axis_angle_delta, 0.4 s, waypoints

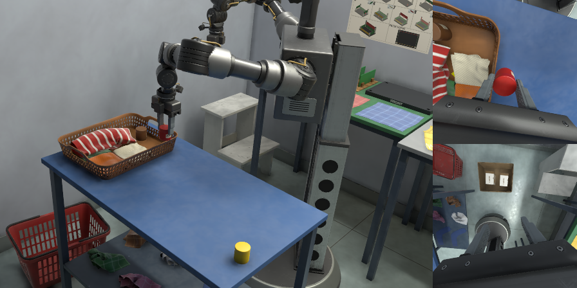R 438 -449 212, 0 0 -100, -26 -97 0, 68. L 520 240 145, -1 0 -100, -82 58 1, 44. Base. Camera 173 1829 947, 9 -88 -47, -99 -13 7

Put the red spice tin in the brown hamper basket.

right position: 0.0 0.0 0.0; rotation: 1.00 -0.02 0.03 0.1
left position: 7.9 -12.3 -2.3; rotation: -0.59 -0.43 0.68 0.6; gripper: 3.8
